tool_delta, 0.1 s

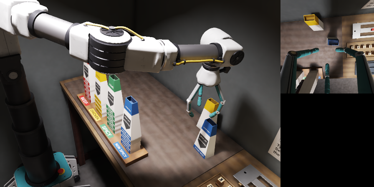R 256 587 725, 3 100 6, -4 6 -100, 69, tips 0 -41 199, 35 20 199, -35 21 200. Base. Camera 1616, 2 58 82, 100 -3 0

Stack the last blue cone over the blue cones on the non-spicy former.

R547500528499505502501t500499501i500500499m499500500 B500500500
